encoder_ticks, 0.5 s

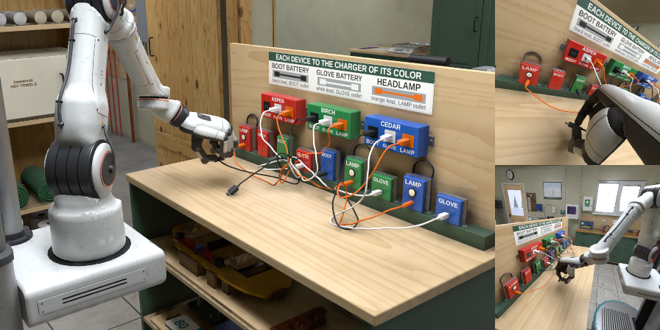R joints -43 16 121 -90 49 124, 578 288 67, 28 11 -95, 86 -48 20, 0, tips 25 52 155, 26 76 157, 9 64 88, -15 62 79, -32 60 72. Torso joints 517. Base. Camera -312 -1111 570, 55 78 -30, 81 -58 -2
1555,2226,3425,1025,2605,3454,0,25,52,155,26,76,157,9,64,88,-15,62,79,-32,60,72,517,0,0,2048

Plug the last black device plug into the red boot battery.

1510,2377,3246,1069,2834,3488,0,28,76,142,31,53,142,9,64,88,-14,61,78,-31,60,71,517,0,0,2048
